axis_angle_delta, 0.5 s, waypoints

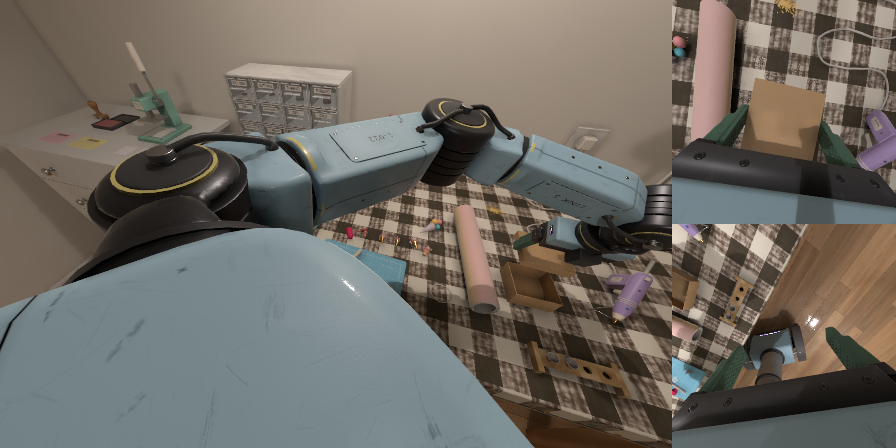R 445 -198 233, 0 0 -100, 0 -100 0, 110. L 608 109 94, 32 28 -90, 65 -76 -1, 92. Camera 59 70 498, 33 60 -73, 88 -48 0

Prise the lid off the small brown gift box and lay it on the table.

right position: 0.0 0.0 0.0
left position: 5.4 5.0 -4.1; rotation: -0.05 -0.04 -1.00 5.5; gripper: 8.9
